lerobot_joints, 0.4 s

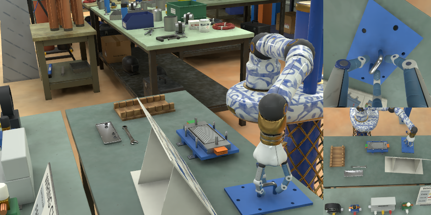R joints -81 78 -60 53 -119 -74 132, 380 538 37, 0 1 -100, 12 99 1, 40, tips 0 -28 147, 24 14 147, -24 13 147. Torso joints 593. Base. Camera 978 1385 703, -30 -88 -37, -94 34 -5
{"j1.pos": -81.4, "j2.pos": 77.7, "j3.pos": -59.8, "j4.pos": 52.9, "j5.pos": -118.6, "j6.pos": -74.2, "j7.pos": 132.4, "grip.pos": 28, "thumb_x.pos": 0.0, "thumb_y.pos": -28.2, "thumb_z.pos": 146.7, "index_x.pos": 24.1, "index_y.pos": 14.1, "index_z.pos": 146.8, "middle_x.pos": -24.3, "middle_y.pos": 13.5, "middle_z.pos": 146.6, "t1.pos": 593.2, "forward.pos": 0.0, "left.pos": 0.0, "turn_left.pos": 0.0}

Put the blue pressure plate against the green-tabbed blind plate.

{"j1.pos": -81.4, "j2.pos": 77.7, "j3.pos": -59.8, "j4.pos": 53.1, "j5.pos": -118.5, "j6.pos": -73.9, "j7.pos": 132.2, "grip.pos": 22, "thumb_x.pos": 0.0, "thumb_y.pos": -23.2, "thumb_z.pos": 146.7, "index_x.pos": 19.1, "index_y.pos": 11.1, "index_z.pos": 146.8, "middle_x.pos": -19.3, "middle_y.pos": 11.5, "middle_z.pos": 146.6, "t1.pos": 593.2, "forward.pos": 0.1, "left.pos": 0.0, "turn_left.pos": 0.0}
